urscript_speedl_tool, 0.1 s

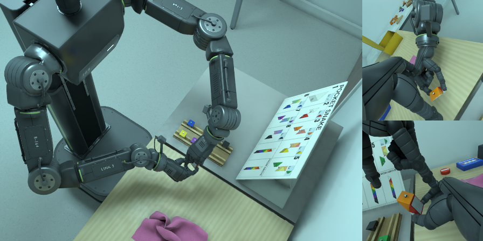R 108 1201 460, 72 55 43, 53 -3 -85, 10, tips 12 23 104, 13 54 105, 5 38 53, -9 36 47, -18 35 43. L 114 1138 468, 9 100 1, 79 -7 61, 59, tips 13 10 103, 13 -87 105, 5 -37 63, -8 -34 56, -18 -33 50. Base. Camera 1292, 5 88 47, 100 -5 0

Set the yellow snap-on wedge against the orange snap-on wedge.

speedl(in_tool([0.000, 0.000, 0.000, 0.00, 0.00, 0.00]), a=5) # right
rq_move(255) # right
set_thumb([0.000, 0.000, 0.000]) # right
set_index([0.000, 0.000, 0.000]) # right
set_middle([0.000, 0.000, 0.000]) # right
set_ring([0.000, 0.000, 0.000]) # right
set_little([0.000, 0.000, 0.000]) # right
speedl(in_tool([0.037, 0.020, -0.001, 0.07, 0.07, -0.31]), a=5) # left
rq_move(96) # left
set_thumb([0.000, -0.061, 0.003]) # left
set_index([0.001, 0.059, 0.011]) # left
set_middle([0.000, 0.000, 0.000]) # left
set_ring([0.000, 0.000, 0.000]) # left
set_little([0.000, 0.000, 0.000]) # left
set_base([0.000, 0.000, 0.00])
